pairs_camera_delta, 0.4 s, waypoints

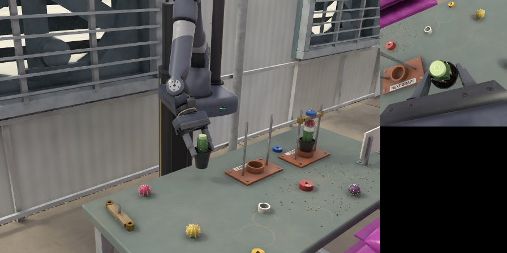R 39 75 1268, 36 90 -24, -82 18 -54, 59. Camera 646, 3 -93 -38

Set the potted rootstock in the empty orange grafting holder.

position x=+132 y=-40 z=+95 rotation rx=+0.5 ry=-3.2 rz=-1.5 grip=-2
